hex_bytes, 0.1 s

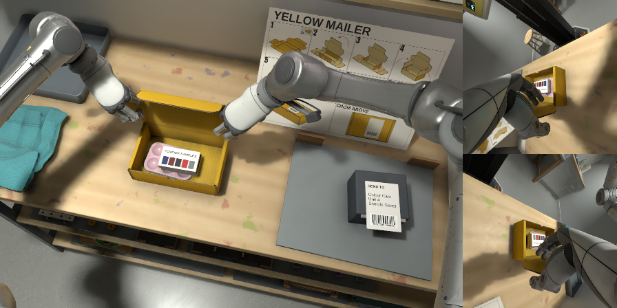R 33 820 483, -11 89 45, -82 18 -54, 46, tips 13 20 134, 25 82 135, 7 82 135, -11 44 71. L -227 823 534, 28 88 37, -53 -18 83, 47, tips 13 -19 134, 25 -82 135, 7 -83 135, -11 -43 71. Base. Camera 969, 2 90 44, 100 -2 0

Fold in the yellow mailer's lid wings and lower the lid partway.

8048087FD80C7EE81E9908128358008007DA8008007D98018008008007F88097FA7F47E97E295580D7DF8038008247FD800827801800800800800800800
